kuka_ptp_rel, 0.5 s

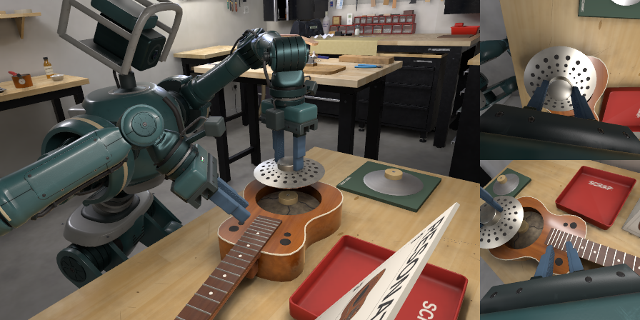R joints -38 94 66 138 -90 70 34, 391 -264 101, 62 24 -74, 37 -93 1, 24. L joints 123 -5 -102 66 -54 91 121, 441 -88 116, 0 0 -100, 81 -59 0, 44. Torso joints 249. Base. Camera 561 -737 410, -30 87 -40, 95 30 -7

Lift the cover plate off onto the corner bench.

R: PTP_REL {A1 -1.14, A2 4.99, A3 -1.18, A4 -3.15, A5 4.52, A6 -8.22, A7 -8.23}
R: GRIP(43.5)
L: PTP_REL {A1 -4.28, A2 9.60, A3 6.84, A4 9.58, A5 -7.19, A6 3.64, A7 -49.76}
L: GRIP(34.2)
